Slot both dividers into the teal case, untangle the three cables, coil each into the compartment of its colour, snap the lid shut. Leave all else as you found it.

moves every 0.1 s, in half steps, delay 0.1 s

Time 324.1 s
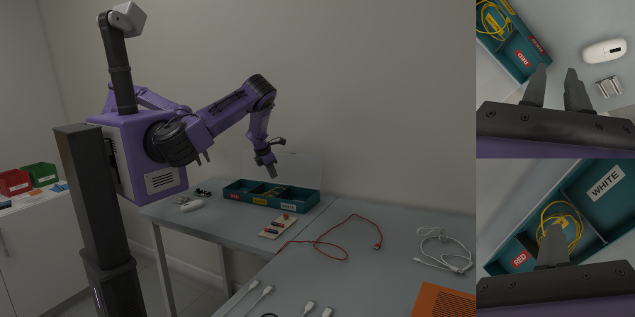C515 R526614586527593526532517407000e512517501 L454591588528596503404528498029e369506622

R545486425511542515500
R557482402513556518500 L502500496
R565478389515566521500 L512504476496494498500
R569478381515570524500 L523508454493488497500
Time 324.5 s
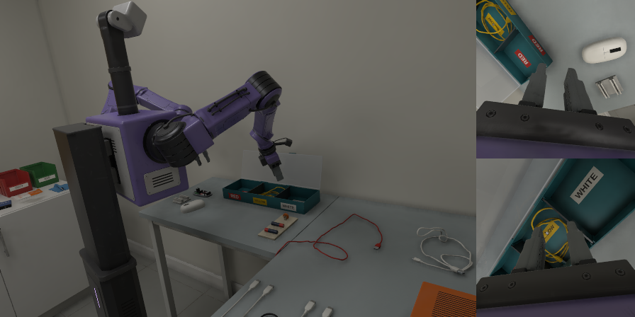C515 R532612577526593526513523404034e516515492 L454591588528596503404528498029e369506622

R569478378516572525500 L540514422486478495500
R569478378516572525500 L552518395483472493500
R571484377515574524500 L559522378480468492500
R571488377515574524500e505502385 L564524370477466492500
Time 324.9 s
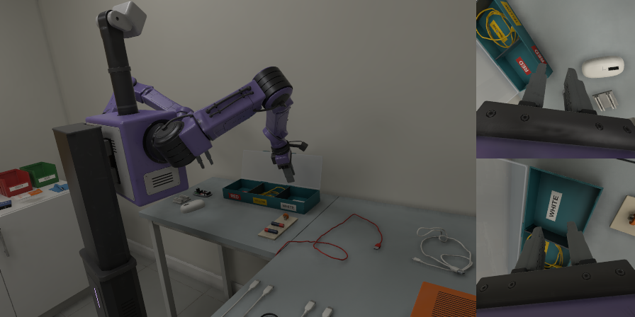C515 R542609558524594525474531409034e521513473 L459592579530595501405530488029e380504622

R571496377514574522500 L564528367477466492500
R569502378514574522500 L563530365476466490500
R569506378514574522500 L558534366475466493500
R571510377514574522500 L556540366476466498500
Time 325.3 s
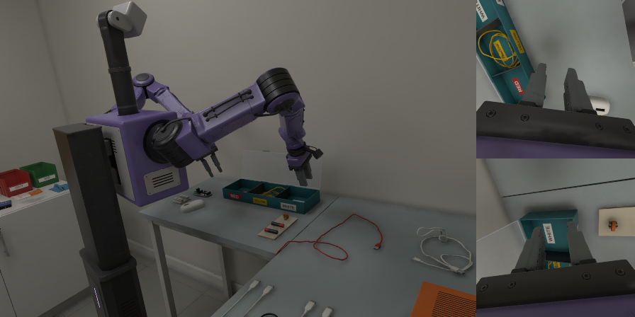C515 R553607539522595524437532429034e521514456 L469597559534594496411531467029e401505617

R571510377512574523500 L551546366476464500500
R571512377511574522500 L547552367475464503500
R569518378511574522500 L545556368476466505500
R568526379510574520500 L544558369476466505500
